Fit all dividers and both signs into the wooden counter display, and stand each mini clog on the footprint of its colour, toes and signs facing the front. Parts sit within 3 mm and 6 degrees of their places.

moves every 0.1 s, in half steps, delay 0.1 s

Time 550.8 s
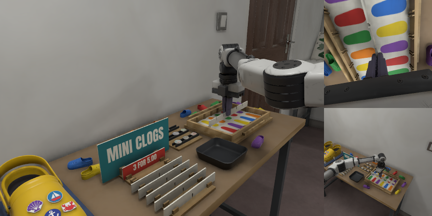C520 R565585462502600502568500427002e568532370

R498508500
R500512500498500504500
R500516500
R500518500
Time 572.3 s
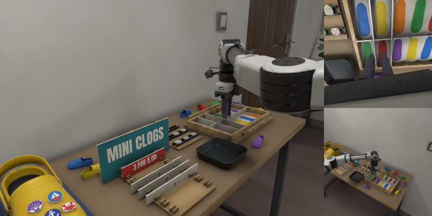C520 R556580441500600500553500585016e558527350

R439502407500448500500e476512413
R439502407500448500500e482512413
R439502407500446500500e486506413
R439502407500446500500e490504417
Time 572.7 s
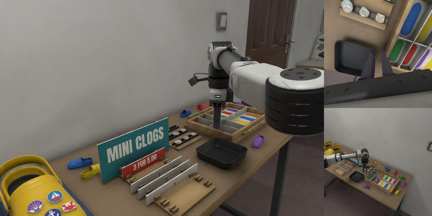C520 R543580421500600500517500598016e554529331

R439502407500448498500e496510418
R441502407498448498500e500508424
R441502407498448500500e504506424
R439502407498448500500e506504430
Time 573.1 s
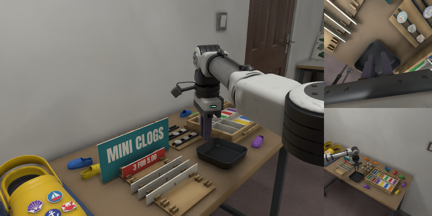C520 R531580402501600500479500598016e553531314

R439500407500446500500e510508430
R441502409500448500500e511506434
R444502415500452500500e511502444
R452506427498460500500
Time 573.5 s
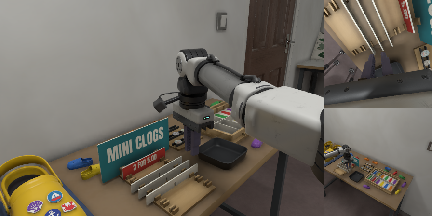C520 R518581383501600500444500583016e556532301

R465510446500468500500
R478516467500480500500
R491518486
R498516496
